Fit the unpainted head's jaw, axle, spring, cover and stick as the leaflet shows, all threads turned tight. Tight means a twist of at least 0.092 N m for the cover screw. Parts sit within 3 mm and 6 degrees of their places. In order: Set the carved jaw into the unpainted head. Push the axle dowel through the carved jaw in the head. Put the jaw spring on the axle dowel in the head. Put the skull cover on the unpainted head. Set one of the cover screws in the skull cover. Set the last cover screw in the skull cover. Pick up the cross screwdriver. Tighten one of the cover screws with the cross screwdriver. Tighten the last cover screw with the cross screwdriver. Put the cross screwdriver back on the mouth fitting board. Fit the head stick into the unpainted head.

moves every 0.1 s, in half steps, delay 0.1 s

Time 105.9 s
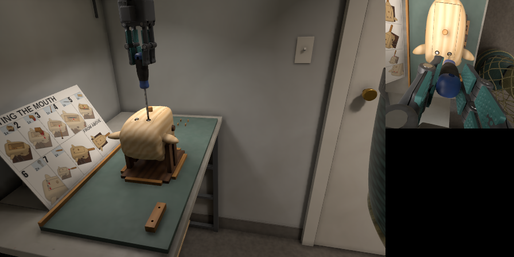C525 R464521428498600500592501461031e554384415

R500488500501450498500e520514539
R496494499498412499500e529532576
R496500502498396499500
R494502501497394501500e527542580
R494500494497392501500e527548580
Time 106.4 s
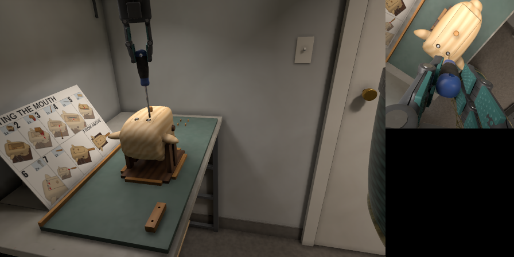C525 R463519428500600500597500526031e559389426

R495498492500394500500e523548570
R497500493500394500500e519548563
R496500495498394499500
R496500495498394499500e514548552
R498500492498394499500
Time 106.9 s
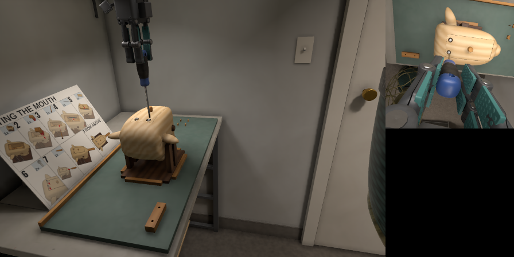C525 R462519427501600500529500596031e565402445

R501500491500394500500e513546546
R503498492500394500500e512546544
R503500495498394499500e511544538
R502500497498392499500
R503500495500394500500e509538530
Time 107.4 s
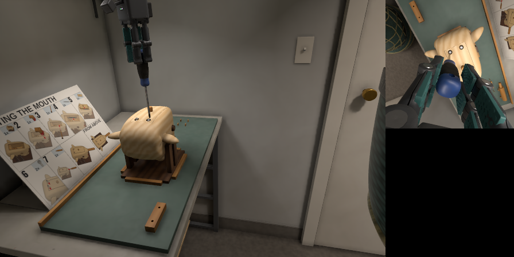C525 R462519426501600501434500575031e568414457

R504500493500394500500
R505500496500394500500e510536525
R504500498500394500500
R504500501498394499500e508538524
R504498501498394499500
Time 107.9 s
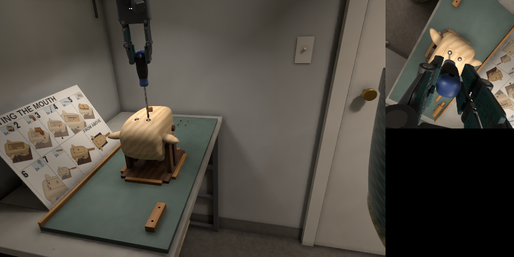C525 R463519425500600502401500483031e571424464

R504500501500394500500e510534521
R503500499500396500500
R502498501500400500500e508530517
R501498503500404500500
R502500501500438500500
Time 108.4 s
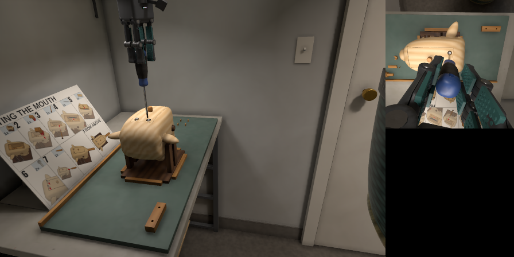C525 R464519426499600501459500409031e573433470

R500498500500476500500
hold
hold
hold
hold
R502506501500504500500
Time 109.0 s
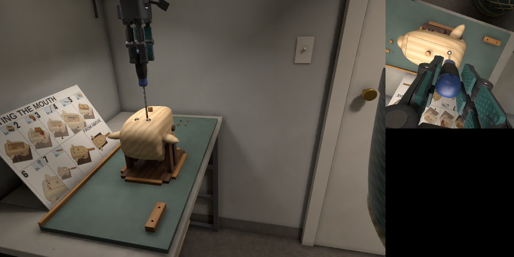C525 R464519426499600501478500403031e574434470

R500510500500508500500
R499512497500514500500
R499510497500524500500e496502499
R499508497502554501500e498492496
R498508496500586500500e492484490
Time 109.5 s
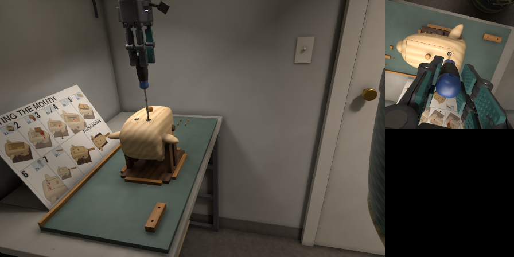C525 R464521426499600501467500406031e573434470

R497508498500600500500e491476485
R497508498500606500500e490472482
R497508498503606499500e489470481
R497508498503604499500e487470480
R496508499501606498500e486468477
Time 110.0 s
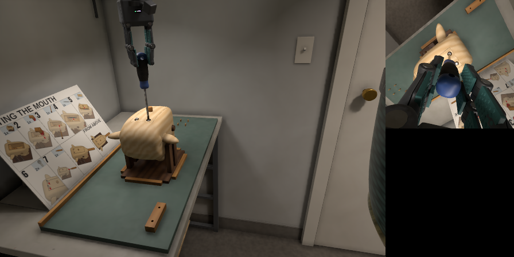C525 R464521425499600500405499468031e571428467

R496508502501608498500e486464474
R496508502501610498500e487462472
R498508503501610498500e485462471
R498508503501610498500e485462469
R499508504501610498500e485460464
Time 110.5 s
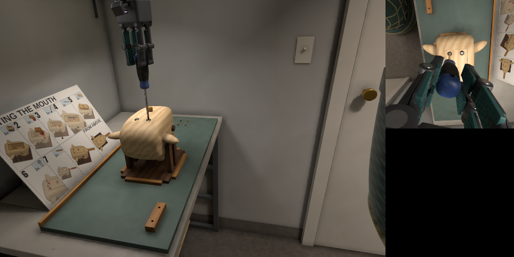C525 R462521426499600500423500564031e569419460

R499508504501610498500e483458460
R499508504502614497500e481454456
R501508506502614497500e478452452
R503508507504616498500e480450446
R504508505504616498500e477448440
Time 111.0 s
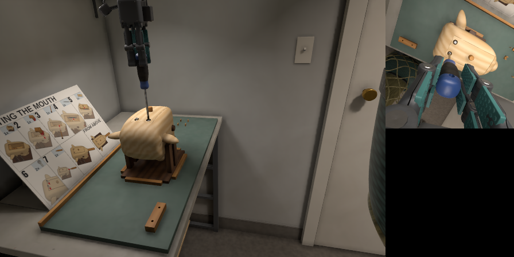C525 R462521427499600499517501599031e566407450

R506506506504616498500e473446432
R506506506504616498500e470444425
R507506504503616495500e465446418
R507506504503616495500e460448412
R508506503503616495500e456452407
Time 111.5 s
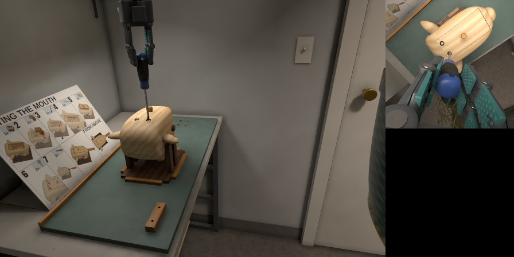C525 R463521428498600498595502530031e562394435

R506506502504606493500e456460409
R504506501503562495500
hold
R503506502502504497500
hold
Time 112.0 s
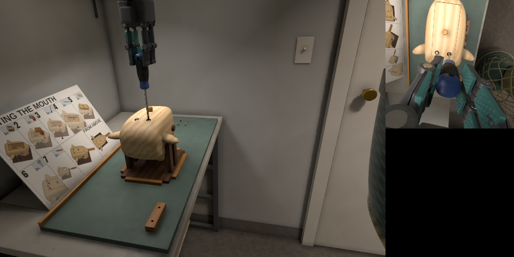C525 R464521428498600499592501461031e556386419

hold
R501496498
R503488499502492497500
R500488500501454498500e517510533
R497494498498414499500e526530567
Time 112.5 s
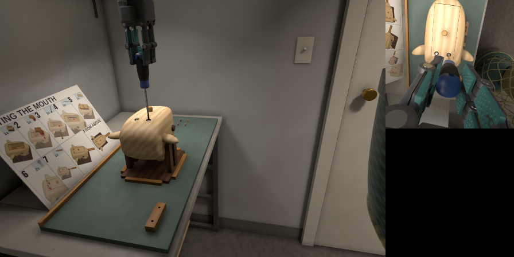C525 R464520429500600500593500463031e556385418

R494498501498398499500e526540577
R494500501500394500500
R495500497500394500500e525546571
R495498492500394500500
R495500492498394499500e519550563
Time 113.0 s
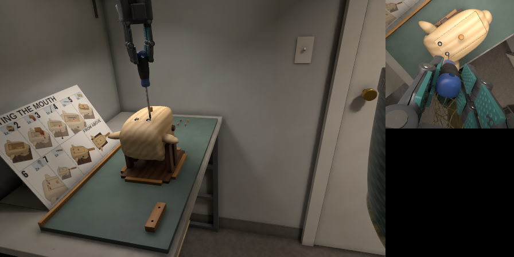C525 R463520429500600501586499552031e563395437

R497500493497394501500e518550560
R499502494497394501500
R499500494500394500500e514548548
R500500493500394500500
R501498491498394499500
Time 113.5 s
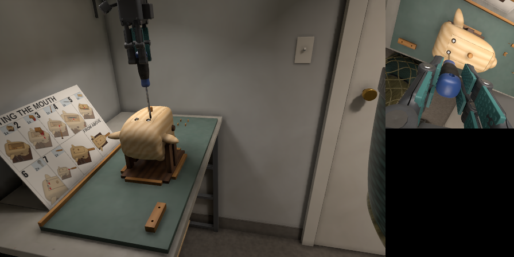C525 R462520427500600500501500600031e567408452

R502498494498394499500e511544538
R502500494499392502500
R502500497499392502500e511542534
R505500496498394499500
R503500495498394499500e507538526
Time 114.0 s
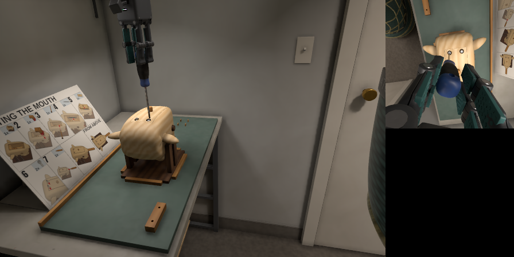C525 R463519426499600500415500553031e570420462

R504500498500394500500
R506500499500394500500e506534520
R506498499500394500500
R503500499498396499500e505532518
R502498501498398499500
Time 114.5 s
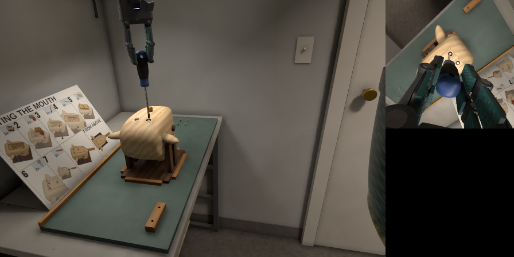C525 R464519426500600500410500456031e572429468

R502500501500398500500e505530515
R502498501500400500500
R502500501500432500500
R500500500500474500500
hold
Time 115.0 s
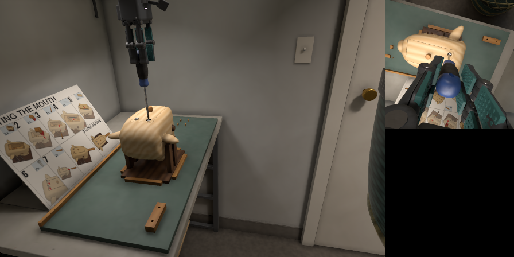C525 R464520427501600500475500403031e573436471

R499498497500500500500
hold
hold
R499502497500502500500
R499504497500504500500
R499506497500506500500
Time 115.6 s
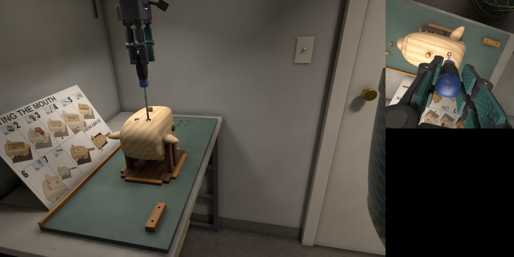C525 R464520427501600500476500403031e573436471

R499506497500510500500
R499508497500518500500
R499508497499546502500e498498499
R498506496499580502500e499490494
R498506496500600500500
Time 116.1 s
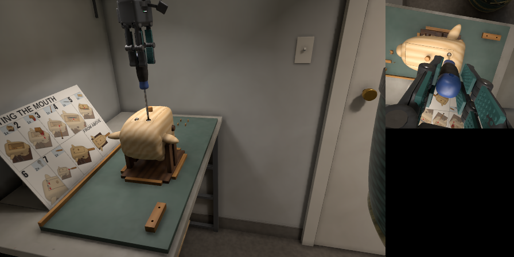C525 R464521426501600500458500409031e572435470

R496506495502606501500e494476487
R496506495502604501500
R497506498502604501500
R496506499500606500500e492470480
R496506499501604498500
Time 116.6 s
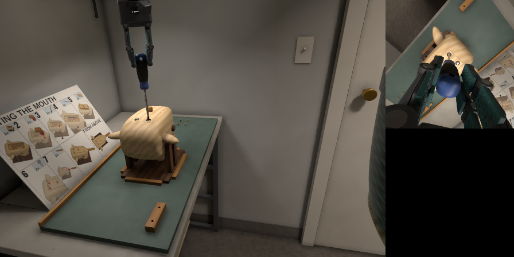C525 R463521425499600499401499483031e571427466

R497506501501606498500e489468476
R496506502501608498500
R498506503501610498500e485464471
R498506503502608497500
R499506504502610497500e482460465
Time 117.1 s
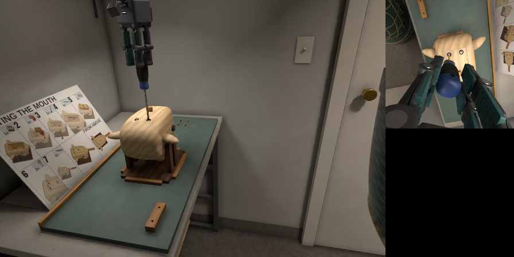C525 R462521426498600499433499574031e569418460

R499506504501612496500
R502506504499614497500e482456457
R504506505501616498500
R504506505501614498500e481452449
R505506503502614497500
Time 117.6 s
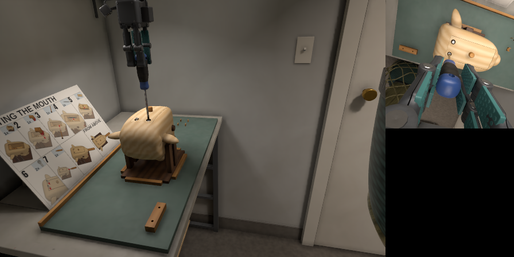C525 R462521427499600499532501595031e566406449

R505506503501616496500e473450435
R505504503502614497500e473452432
R506504502502616497500
R508504503502616497500e464452417
R507504500503612495500e462458415
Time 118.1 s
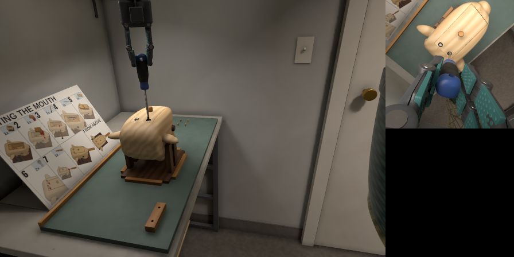C525 R463522428498600499599502515031e561393433

R504504501503574495500
R504504501502530497500
R503504502
hold
hold
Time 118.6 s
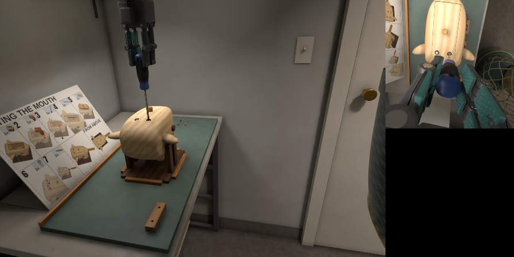C525 R464522428498600499592501460031e556387421

R501496498
R501486498502496497500
R500486500502462497500
R496492499499420497500e522528557
R494498498498398499500e527544580
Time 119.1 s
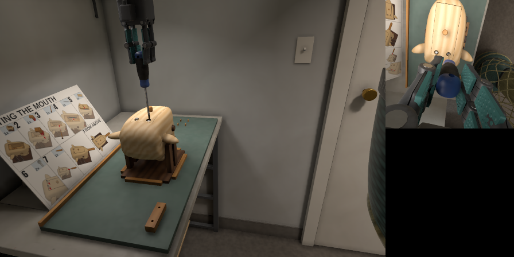C525 R464520428500600501596500472031e557387422

R494502501497394501500
R494500498497392501500e525548571
R494498494500394500500
R497498491500394500500e518548560
R498500492498394499500e517552559
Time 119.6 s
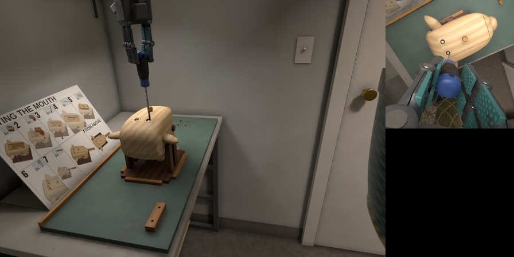C525 R462520428500600500576500565031e564399441

R498502496498392499500
R498502496498394499500e511548545
R500498493498394499500
R501498491498394499500e511542538
R501498491499392502500e510542535
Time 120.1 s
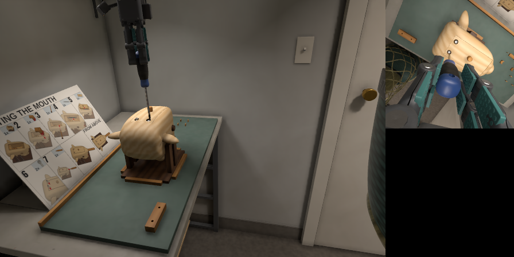C525 R462520427501600500485500599031e567412454

R502502494499392502500e510540533
R505502496498394499500
R505498496498396499500e509538527
R503498495500394500500
R504498498500392500500e509536523
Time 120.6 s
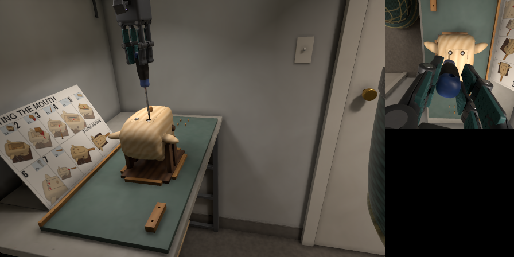C525 R463520425501600500408500539031e570422463

R506500499500396500500
R504500501498398499500e508532520
R503500499498398499500
R503500499500398500500e508528517
R503500502500400500500
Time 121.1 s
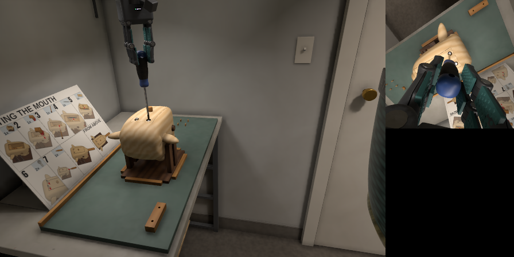C525 R464520426500600500417500443031e572431468

R502498501500400500500e506528516
R502498501500420500500
R500500500498462499500
hold
R499500497500500500500
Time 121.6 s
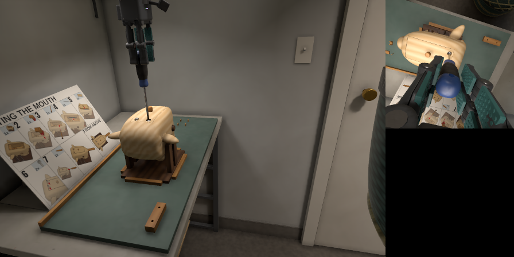C525 R464520426499600500477500403031e573437472

hold
hold
R500502500502504501500
R500506500502506501500
R501506498500506500500
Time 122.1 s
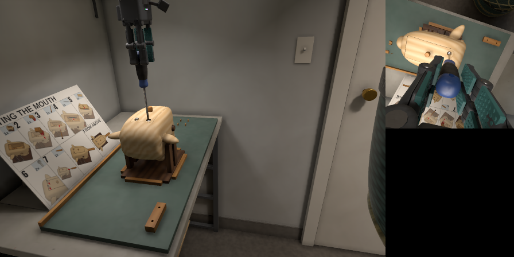C525 R464520426499600501476500403031e573437472

R499506497500508500500
R499508497500512500500
R498508499500536500500
R498506496500572500500e497488493
R498506496502596501500
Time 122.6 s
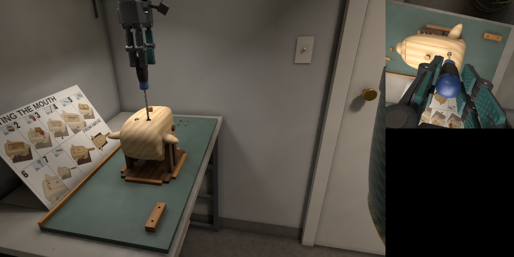C525 R464522426499600500461500408031e572436471

R498506496502604501500e494478487
R497506498500604500500
R496506499500606500500
R496506499500606500500e490472482
R496506499503604499500
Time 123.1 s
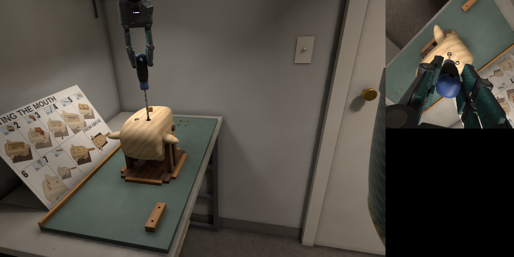C525 R463522425500600500402500478031e571429467

R497506501503606499500e490470479
R498506503500606500500
R498506503500608500500e489466476
R498506503501608498500
R498506503501610498500e485460469
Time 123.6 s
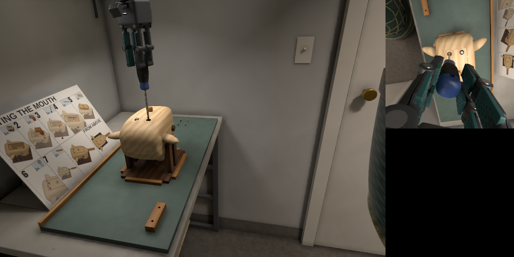C525 R462522426499600500429500570031e569421462

R499506504501612498500
R501506506501610498500e487460465
R503506507501610498500
R503506507501612498500e483454453
R504506505502614497500
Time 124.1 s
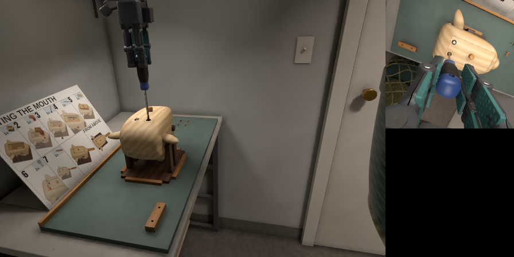C525 R462522427499600499524501597031e567409453

R505506503502614497500e476448441
R507506504502616497500
R507506504502618497500e472448429
R507506504502616497500e468452424
R508506503503614495500e464452417
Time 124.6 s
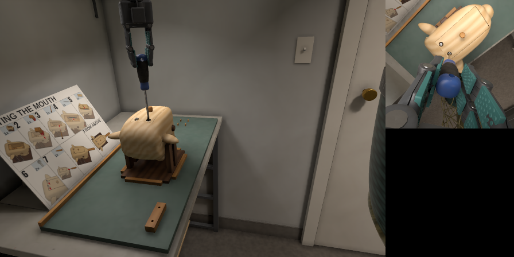C525 R463522428498600499597502524031e562396438

R506504502503594495500e465460425
R504504501503548495500
R503504502502514497500
hold
R503504502
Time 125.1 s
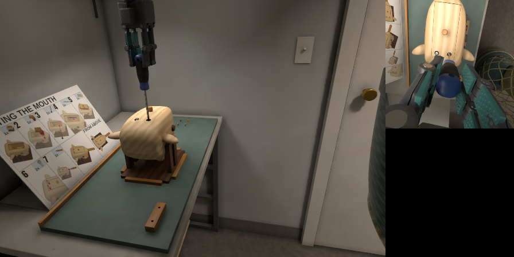C525 R464522428499600500592501460031e558388425

R501500498
R501490498
R501486498502480497500
R498490499501436498500e519522544
R496496499500404500500e527542572
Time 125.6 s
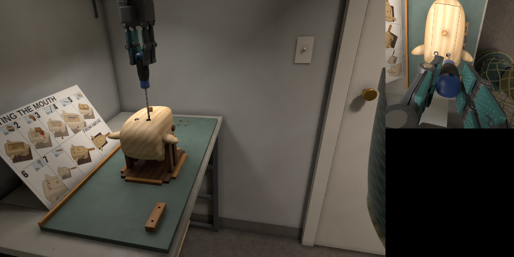C525 R464520428500600500594500466031e558388425

R494500501498394499500
R493500500498394499500e522548569
R494500494499394502500
R495498492499394502500e519550558
R497500493498392499500e514552555
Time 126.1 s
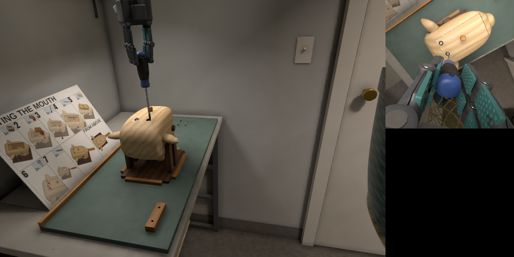C525 R462520428500600500581500558031e564400443

R496500495498392499500
R497502493500394500500e512546544
R501500491500392500500
R501498491500392500500e511544538
R500498493498394499500e509542534
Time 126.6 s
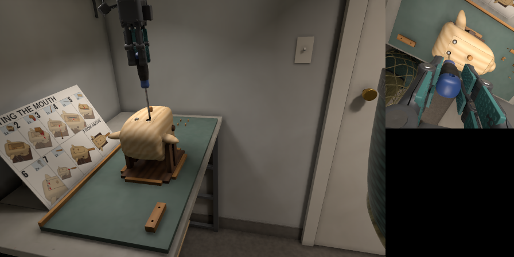C525 R462520427500600501493499600031e568413455

R502500494498394499500
R503500495500394500500e510538528
R503498495500394500500
R505500496498394499500e508536524
R504500498498394499500
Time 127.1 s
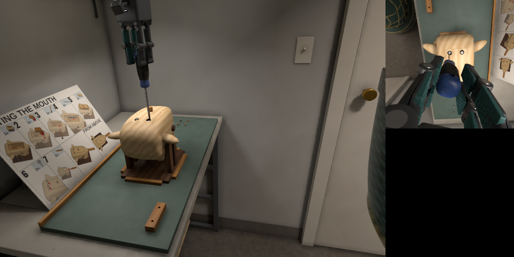C525 R463520426500600501412500547031e570423463

R504500498500394500500e507534522
R504498498500396500500
R506500499500398500500e506530516
R504500501500398500500
R502500501498398499500e505530515
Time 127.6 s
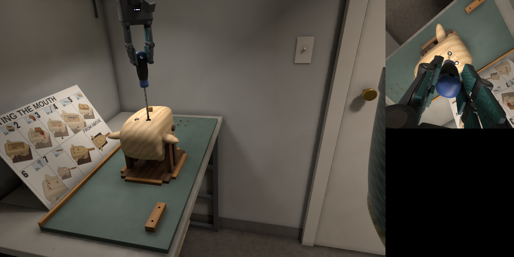C525 R464520426500600500413500451031e572432469

R501498503498398499500
R501500503500408500500e502524511
R500498500500446500500
hold
R499498497500498500500
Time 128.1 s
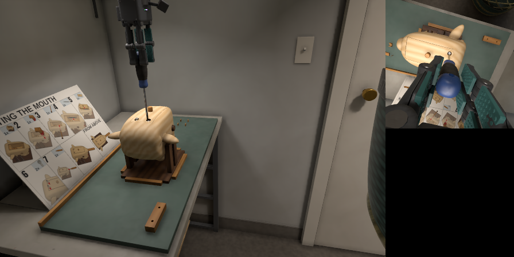C525 R464520427500600500476500403031e573438472

hold
R501500498
R501504498500504500500
R499508497500508500500
R499512497500512500500
